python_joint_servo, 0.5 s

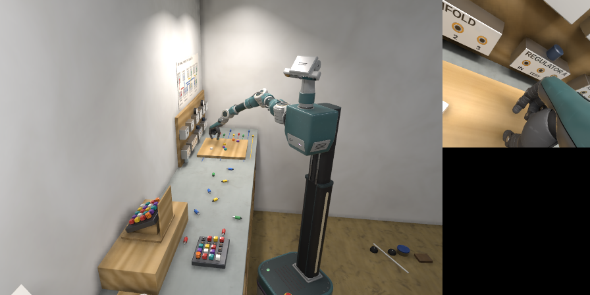R joints 80 106 -119 57 127 -24 -16, 202 -815 70, 0 1 -100, 65 -76 -1, 17, tips 15 25 124, 15 69 125, 7 43 75, -10 40 66, -21 39 60. Torso joints 776. Base. Camera 995 1123 866, -37 -85 -39, -92 40 0
arm.servo_j([1.388, 1.850, -2.070, 0.996, 2.224, -0.425, -0.284])
arm.gripper.move(0.017)
arm.move_thumb(0.015, 0.025, 0.124)
arm.move_index(0.015, 0.069, 0.125)
arm.move_middle(0.007, 0.043, 0.075)
arm.move_ring(-0.010, 0.040, 0.066)
arm.move_little(-0.021, 0.039, 0.060)
torso.move(0.776)
base.move(0.000, 0.000, 0.000)

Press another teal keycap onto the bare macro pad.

arm.servo_j([1.376, 1.855, -2.057, 1.007, 2.212, -0.422, -0.273])
arm.move_middle(0.006, 0.043, 0.075)
base.move(-0.045, -0.071, 0.002)
